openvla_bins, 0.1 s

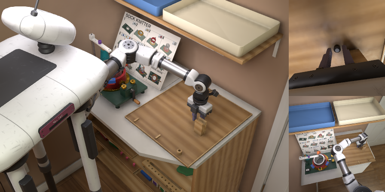R 254 115 1607, 2 76 65, 67 47 -57, 31. Base. Camera 1179, -2 -75 -66

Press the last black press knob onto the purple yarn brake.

128 129 129 128 128 128 71 128 128 128
